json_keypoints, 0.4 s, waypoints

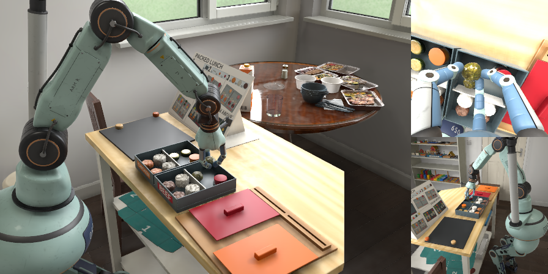R 442 93 76, 9 22 -97, 12 -97 -21, 27, tips 0 -42 147, 9 6 148, -10 6 148. Base. Camera 196 -1033 752, 18 88 -45, 98 -20 0
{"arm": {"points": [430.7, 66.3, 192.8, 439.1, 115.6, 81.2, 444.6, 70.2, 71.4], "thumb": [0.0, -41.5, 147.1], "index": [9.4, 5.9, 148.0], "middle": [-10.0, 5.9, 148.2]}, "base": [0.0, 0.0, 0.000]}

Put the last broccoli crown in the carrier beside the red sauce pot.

{"arm": {"points": [432.1, 65.2, 160.0, 439.7, 108.3, 47.2, 443.3, 77.8, 40.2], "thumb": [0.0, -32.3, 145.2], "index": [4.7, 0.3, 144.9], "middle": [-6.6, 0.3, 145.6]}, "base": [-0.1, -0.1, 0.000]}
